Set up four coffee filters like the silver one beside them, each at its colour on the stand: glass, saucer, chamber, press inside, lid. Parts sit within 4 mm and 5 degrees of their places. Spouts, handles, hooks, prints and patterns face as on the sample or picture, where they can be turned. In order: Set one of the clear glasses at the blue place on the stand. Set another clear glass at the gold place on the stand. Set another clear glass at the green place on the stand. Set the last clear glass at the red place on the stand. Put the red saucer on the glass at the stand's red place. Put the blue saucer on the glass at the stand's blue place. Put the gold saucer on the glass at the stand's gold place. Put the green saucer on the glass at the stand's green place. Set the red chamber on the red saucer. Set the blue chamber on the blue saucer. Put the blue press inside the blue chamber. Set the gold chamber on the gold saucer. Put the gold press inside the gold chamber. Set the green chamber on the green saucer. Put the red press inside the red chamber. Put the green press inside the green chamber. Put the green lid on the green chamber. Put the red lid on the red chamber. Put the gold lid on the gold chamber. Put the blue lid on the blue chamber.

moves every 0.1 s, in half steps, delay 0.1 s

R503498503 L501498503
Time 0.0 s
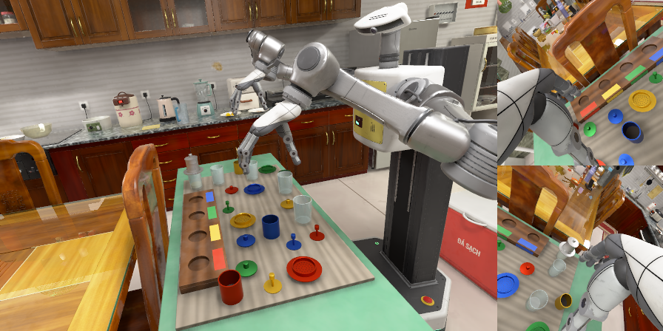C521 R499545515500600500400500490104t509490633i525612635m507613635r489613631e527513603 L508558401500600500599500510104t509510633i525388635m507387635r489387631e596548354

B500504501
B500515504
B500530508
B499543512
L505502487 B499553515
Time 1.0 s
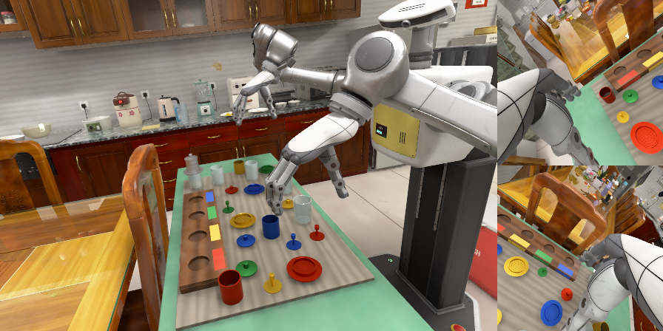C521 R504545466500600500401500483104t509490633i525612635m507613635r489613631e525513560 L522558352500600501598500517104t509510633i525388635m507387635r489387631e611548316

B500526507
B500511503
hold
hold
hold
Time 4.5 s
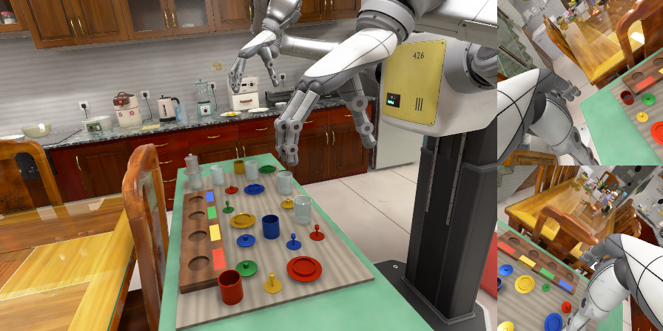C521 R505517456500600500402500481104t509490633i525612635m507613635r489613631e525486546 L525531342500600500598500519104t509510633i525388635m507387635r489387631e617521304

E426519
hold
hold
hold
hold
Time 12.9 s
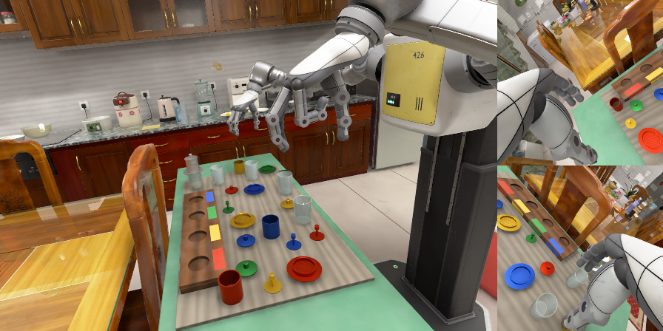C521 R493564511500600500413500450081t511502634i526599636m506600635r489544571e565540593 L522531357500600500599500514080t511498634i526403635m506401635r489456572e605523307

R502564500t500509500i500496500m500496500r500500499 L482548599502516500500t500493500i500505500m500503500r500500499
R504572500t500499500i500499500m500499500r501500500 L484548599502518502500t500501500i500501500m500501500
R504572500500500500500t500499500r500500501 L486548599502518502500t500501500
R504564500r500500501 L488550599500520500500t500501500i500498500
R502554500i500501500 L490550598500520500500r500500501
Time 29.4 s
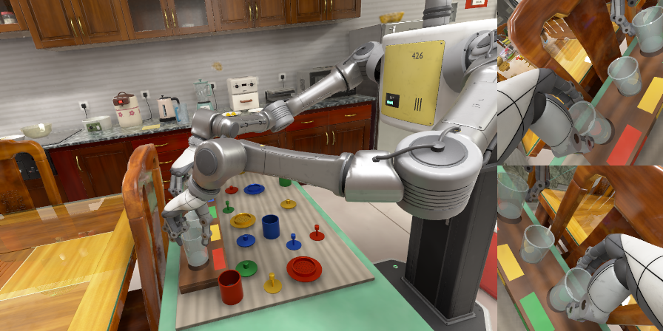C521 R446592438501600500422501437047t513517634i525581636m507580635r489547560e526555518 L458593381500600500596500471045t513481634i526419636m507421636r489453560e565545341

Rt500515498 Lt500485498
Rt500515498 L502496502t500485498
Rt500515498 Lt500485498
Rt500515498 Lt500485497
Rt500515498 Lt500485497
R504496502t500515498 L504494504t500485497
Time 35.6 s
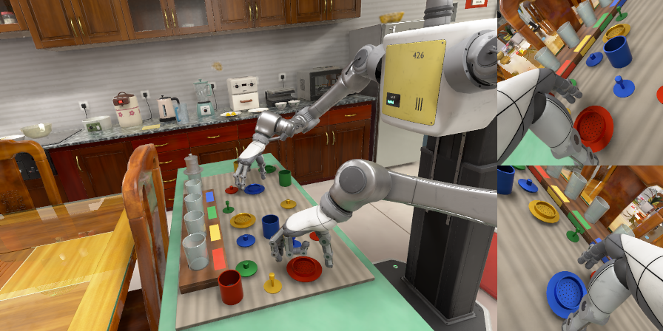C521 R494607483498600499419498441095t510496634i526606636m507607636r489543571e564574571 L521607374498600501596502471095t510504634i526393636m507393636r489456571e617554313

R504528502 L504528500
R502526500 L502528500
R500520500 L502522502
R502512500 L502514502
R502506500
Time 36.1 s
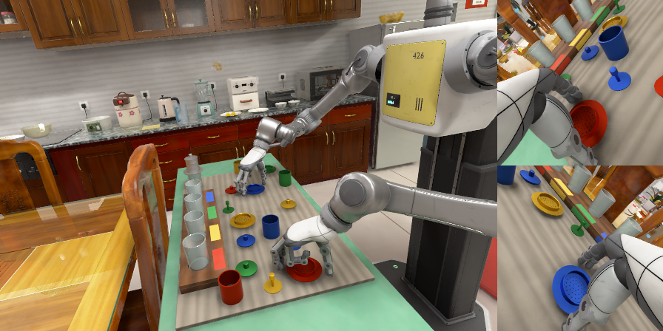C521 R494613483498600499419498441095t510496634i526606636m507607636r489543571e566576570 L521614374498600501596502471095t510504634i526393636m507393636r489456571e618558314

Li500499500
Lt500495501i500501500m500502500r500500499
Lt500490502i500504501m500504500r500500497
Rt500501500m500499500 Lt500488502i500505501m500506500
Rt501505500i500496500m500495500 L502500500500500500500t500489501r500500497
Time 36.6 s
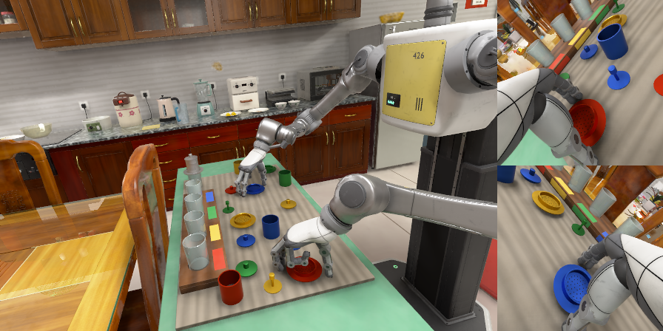C521 R494614483498600499419498441095t510496634i526606636m507607635r489543571e566576570 L521614374498600501596502471092t510503635i526395636m507395636r489456569e618559315

Rt501508500i500492500m500492500 L500502500t500489501i500502500r500500497
Rt502511500i500490500m500489500 Lt500490501i500502500m500502500r500500497
Rt501505501i500499500m500499500 Lt500490501i500502500m500502500r500500497
Rt500507501i499500500m500498500r500500499 Lt500490501r500499497
Rt501512501i500497500m500496500r500500497 Lt500490500r500499497
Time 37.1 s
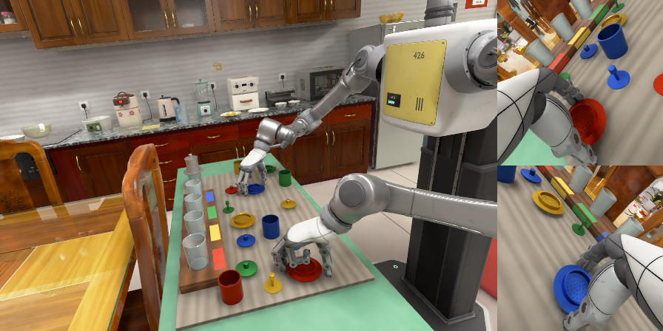C521 R494614483498600499419498441081t511501634i526599636m507599635r489543571e566576570 L521614374499600500596501471085t510500635i526399637m507399636r489456565e617558315

Rt501515500i500494500m500493500r500500497 Lt500490500m500502500r500499497
Rt501514500r500500497 Lt500490500i500501500m500503500
R500502500t500513500r500500497 Lt500490501i500502500m500504500r500499498
Rt500513500i499496500m500495499r500500497 Lt500489501i500503500
Rt500513500i499495500r500500497 Lt500489501m500503500r500499499
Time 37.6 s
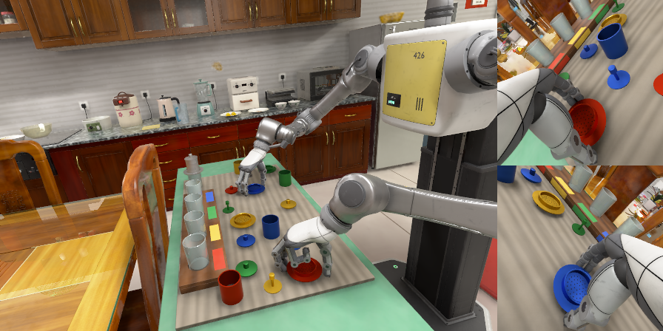C521 R494614483499600499419499441076t511504634i526596636m507596635r489543567e566576570 L521614374499600500596501471081t511498634i525401637m507401635r489454561e617558315

Rt500513500r500501497 Lt500489500
Rt500514500m500495500r500501497 Lt500489500m500502500
Rt500514500r500501497 Lt500489500
R500500500t500514500r500501498 L500500502t500489500i500502499m500503499
R500490500t500514500 L500488502t500489500
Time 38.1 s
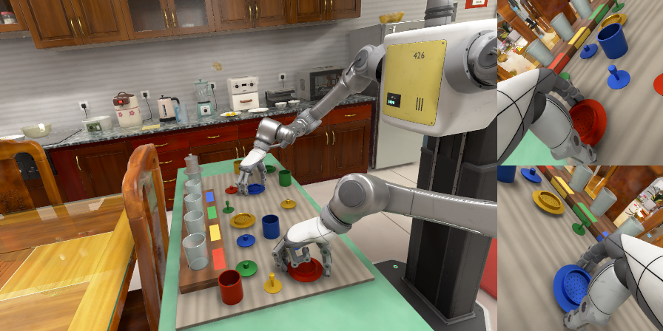C521 R494614483499600500419499441076t511504634i525596636m507596635r489545562e566576570 L521614374499600500596501471078t511497634i526402637m507402635r489454560e617558315

R500476500t500514500r500502499 L498472502t500489500i500503500m500504500
R494454497t500513500 L490450503t500490500i499506500m500507500
R484438494t500513500 L478436504t500490500i499507500
R463432490t500513500 L453430507t500490500
R443434484t500513500 L429434509t500490500
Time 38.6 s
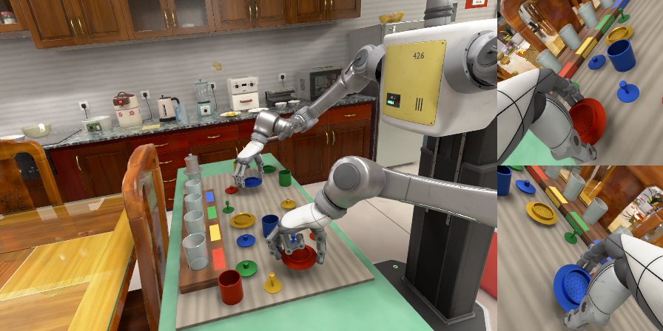C521 R492604482498600499419498441075t511505634i525596636m507596635r489547560e562573570 L517604375498600500596502471076t511495634i525403636m507403635r489454560e614554313

R428440477t500513500 L410442513t500489500
R420448474t500513500 L404452514t500489500
R414454473t500513500 L402458514t500489500e410480535
R412460473498498502500t500513500 L402462514t500489500
R410466471t500513500 L400466514t499489500
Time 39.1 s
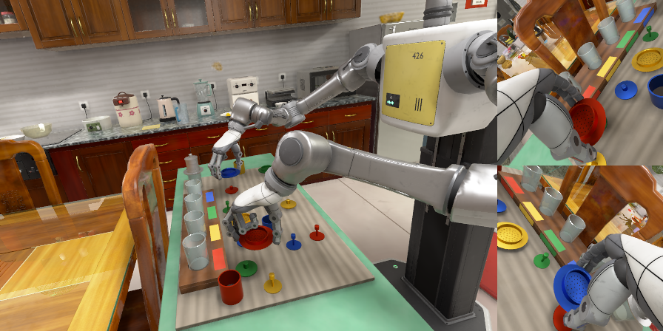C521 R471591476499600499419499441075t511505634i525596636m507596635r489547560e546564561 L492591378499600501596501471076t511495634i525403636m507403635r489454560e593548319

R412470471t500513500 L400470516t499489500
R412476473t500513500 L400474514t499489500
R416482473500500502500t500513500 L402482514t499489500
R430494477t499513500 L414494511t499489500
R447504483t499513500 L433502509t499489500
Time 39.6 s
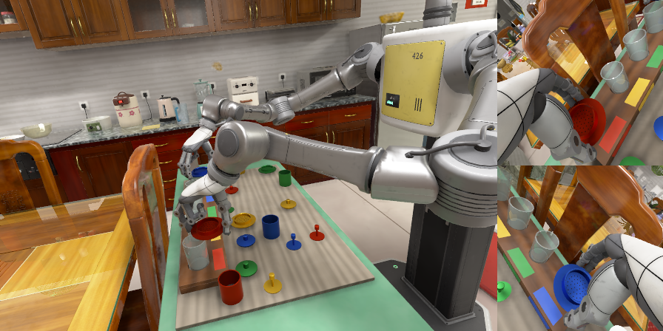C521 R448585468499600498420499440075t511505634i525596636m507596635r489547560e532555545 L466585382499600501596501471076t511495634i525403636m507403635r489454560e572543333

R469512491t499512500 L459512506t499489500
R486516495t499512500 L481518504t499489500
R496510498t499512500 L496514502500498502500t499489500
R502504500t499513500 Lt499489500
Rt499513500 Lt499489500
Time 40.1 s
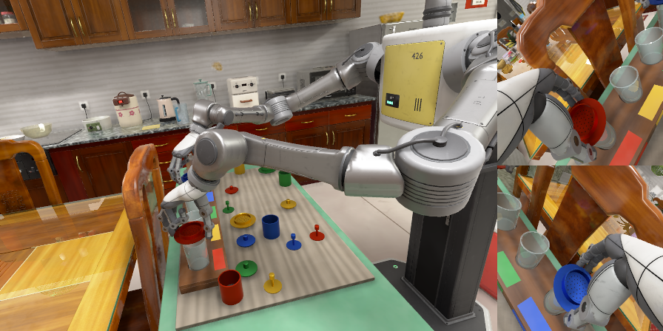C521 R441588466499600498420498440075t511505634i525596636m507596635r489547560e529553538 L457588383498600501596502471076t511495634i525403636m507403635r489454560e564544341

Rt499512500 Lt499489500
Rt499512500 Lt499489500
R504502502502500500500t499512500 L504498498t499489500
R506508503504500498500t499513500 L508498499t498489500
R506512503t499513500 L508500499t498489500
R504512500t499512500 L504506500t498489500
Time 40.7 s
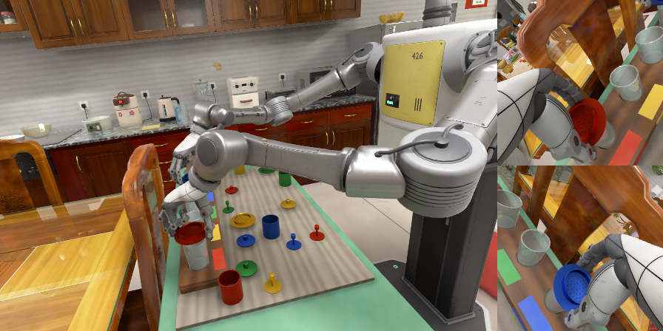C521 R441589466499600500420499440075t511505634i525596636m507596635r489547560e529554538 L458588382498600501596502472076t511495634i525403636m507403635r489454560e565544340

R502514500t499512500 L502510500t498489500
R502514500t499512500 L502514502t498489500i500505501
R502510502t499513500i500495500 L504514500t498489500
R504504502t499513500 L504514500t498489500
Rt499512499 L504510500t498489500i500505500
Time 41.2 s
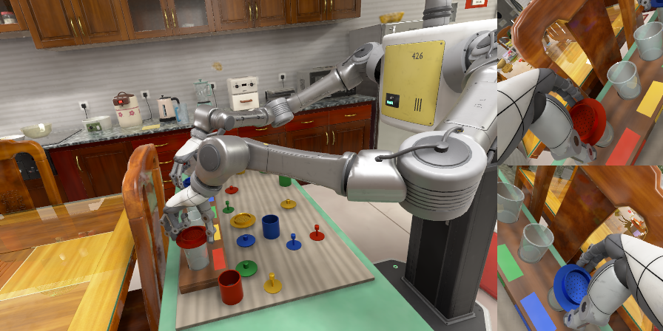C521 R441593467499600500420499440075t511505634i525596636m507596635r489547560e530555537 L458591382498600501596502472076t511495634i526403636m507403635r489454560e565546340

Rt499512500 L504506500t498489500
R502500500t498512500 Lt498489500
Rt498512500 Lt498489500
Rt498512500 Lt498489499
Rt498512500 Lt498489499
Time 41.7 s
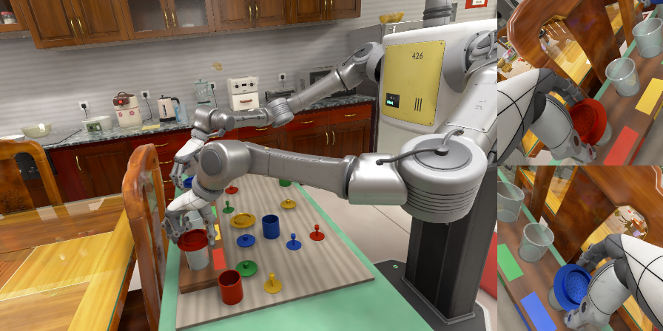C521 R442593467499600500420499440075t511505634i526597635m507597635r489547560e530555537 L458593382498600501596502472076t511495634i526403636m507403635r489454560e566547341

Rt499509500i500496500m500495499 Lt498492500i499504500m500504500
Rt500503500i500499500m500498500 L502498500498502500500t499497501i500501500m500501500
Rt500499500i500501500m500501500 Lt500500501i500499500m500499500
L502498500500502500500t500501500
Ri500501500m500501500 Li500499500m500499500
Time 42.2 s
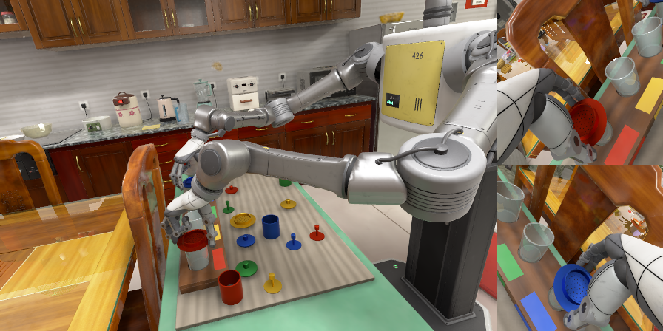C521 R442593467499600500420499440077t511504634i526597635m507597635r489547560e530555537 L458593382498600500596502471077t511496634i526402636m507403635r489454560e565546341

R502486500t500499500i500501500m500501500 L504490500t500501500i500499500m500499500
R504470502t500497500i500503500m500503500 L504480502t500503500i500497500m500497500
R508450505500498500500t499494500i500506500m500506500r500499503 L504468502t499506500i500493500m500493500r500501503
R515442512t499493500i500507500m500508500r500499506 L505460507t499506500i500493500m500493500r500502506
R528446523500498500500r500499506 L509458515r500503507e492478499
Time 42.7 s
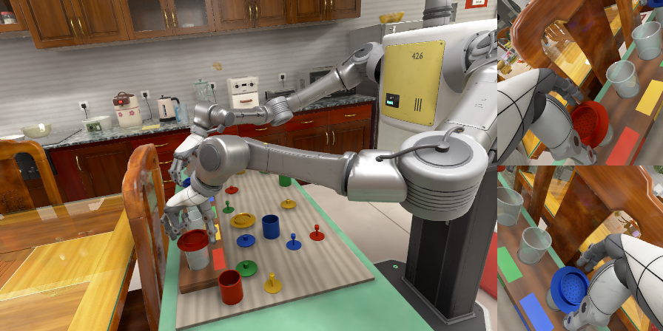C521 R442588467499600500420500440085t510500634i526601635m507601635r489546561e529553539 L459590382498600500595502470086t510500634i526398636m507398635r489454561e565545340

R542460538500496500500r500499506 L514464523t500502500i499499500r500502507
R559480554498494500500r500498505e527500569 L522472538
R572496566498494500500 L529484549500502500500r500500503
R579508570500494498500r500499502 L534496560
R581518571500492498500 L538504566500502500500
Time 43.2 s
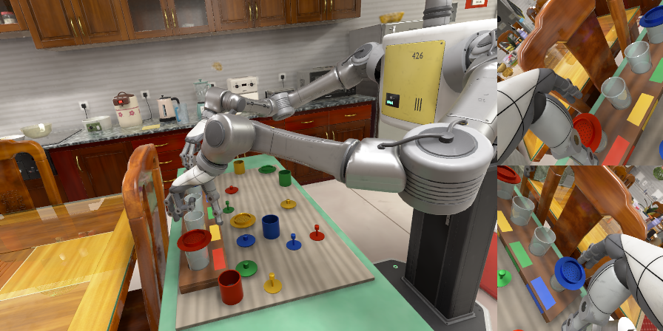C521 R454580478498600500422498437095t510495634i526606635m507607635r489544570e535552554 L463582390498600500595502470094t510504634i525394636m507394635r489457570e565542339

R579526570500492498500 L537512570r500500501
R579530570498492498500 L537516570500502500500
R579534570498492498500 L537520568
R578534568500492500500 L538524566
R580536568500492500500 L538528566500502500500
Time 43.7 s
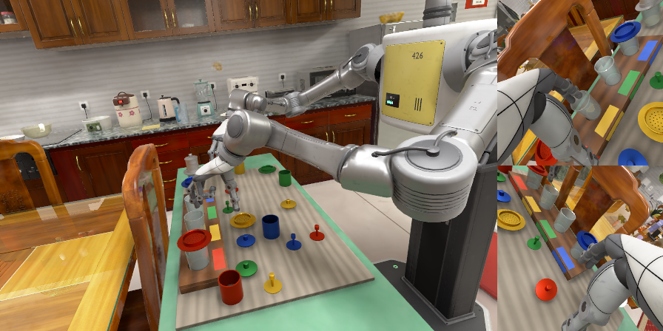C521 R474586496498600499427498432095t510495634i526606635m507607635r489543571e553555576 L472585408498600500595502469095t510504634i525394636m507394635r489457571e565548343

R578538568500492498500 L538532564
R578538568500492498500 L536538560502502498500
R578538566500494498500 L533542556
R576538564500494498500 L527546547500502500500e501528526
R572538562500494500500 L522546536
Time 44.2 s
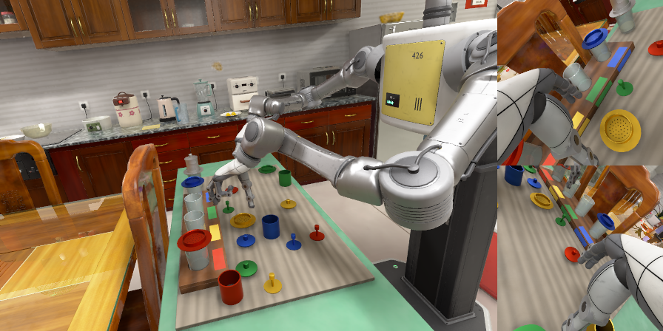C521 R494596514498600499432498427095t510495634i526606635m507607635r489543571e576552594 L481595425498600501595502468095t510504634i525394636m507394635r489457571e565558350

R563536555500494500500 L514544522
R552532543 L511540513
R537524530500498498500 L506528505
R522518518 L502518500
R511510507 L502510498
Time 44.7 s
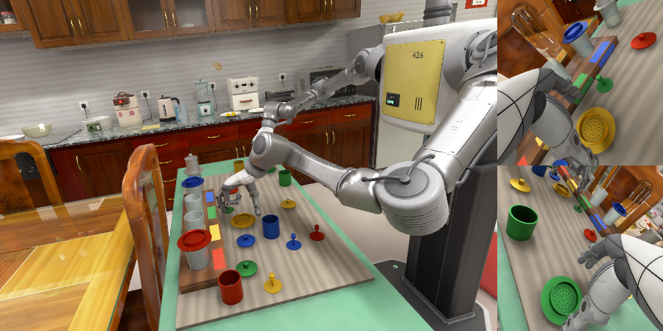C521 R509605527498600498435497424095t510495634i526606635m507607635r489543571e593545603 L484606431498600500594502467095t510504634i525394636m507394635r489457571e566564354

hold
hold
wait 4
R502498496
L502498496
hold
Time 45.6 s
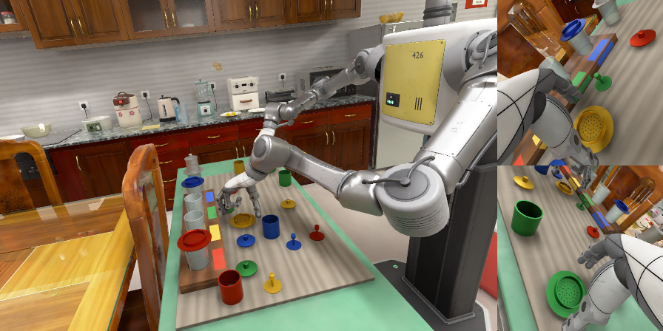C521 R510607528499600498435498424095t510495634i526606635m507607635r489543571e594545604 L484607431498600500594502467095t510504634i525394636m507394635r489457571e567565355

L502498498
L502500500
R504508500 L502510498
R504520500 L504520496
R504528498 L504526496
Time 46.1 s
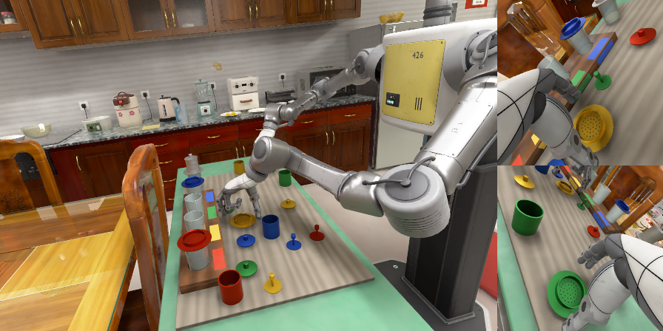C521 R510608528499600498435498424095t510495634i526606635m507607635r489543571e594546603 L484609431498600500594502467095t510504634i525394636m507394635r489457571e567565355

R502526498 L502526498
R502520500 L502522500
R502514500 L502514498
hold
L502500498
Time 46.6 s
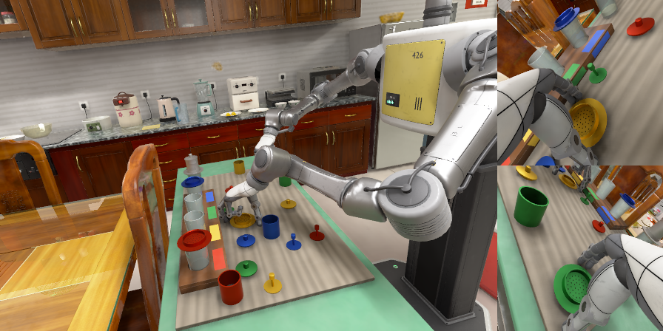C521 R510614529499600498435498424095t510495634i526606635m507607635r489543571e595550602 L484614431498600500594502467095t510504634i525394636m507394635r489457571e569568356

hold
Rt500501500 Lm499499500
Rt500502500i499498500m500498500 Lt500499500m499502500
Rt501506500i499494500m500494500 Lt501496500i500504500m500505500
R502500498t501509500i500491500m500491500 Lt501492500i500507500m500509500
Rt502512500i500490500m500489500 Lt502489500i500510499m500512500
Rt501507500i500495500m500495500 Lt502488500i500509499m500505500
Rt501507500i500496500m500495500 Lt501494500i500503499m500505500
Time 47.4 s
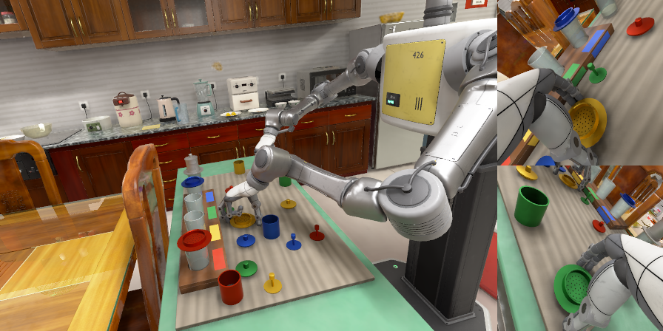C521 R511614529499600499435498424081t510500633i526597635m507599635r489543571e595550602 L484614430498600500594502467083t510501633i525401636m507402635r489457571e569568356

Rt500505501i500498500m500499500 Lt500497500i500501500m500501500
Rt500510501i500496500m500497500r500500498 Lt500493501i500504501m500503500r500500499
Rt501514501i499494500m500495500r500500497 Lt500489501i500506501m500505500r500500497
Rt501515501r500500497 Lt501485501i500507501m500506500
Rt501515500i499494500r500500497 Lt501485501r500500497
